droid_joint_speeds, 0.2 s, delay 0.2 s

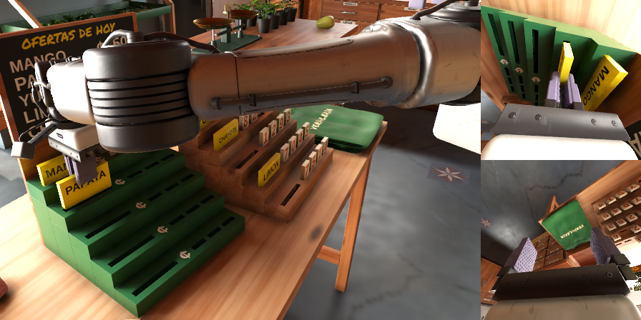R joints 121 63 -96 130 -65 98 -113, 359 -269 429, 0 0 -100, 0 100 0, 94. L joints 88 74 -101 81 91 -76 -68, 492 576 186, 0 0 -100, 97 24 0, 9. Torso joints 467. Camera -179 747 573, 68 -54 -49, -62 -78 1

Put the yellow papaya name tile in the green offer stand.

[0.00, 0.00, 0.00, 0.00, 0.00, 0.00, 0.00, 0.00, -0.04, -0.02, -0.01, -0.02, 0.00, 0.05, 0.00, 1.00, 0.000]
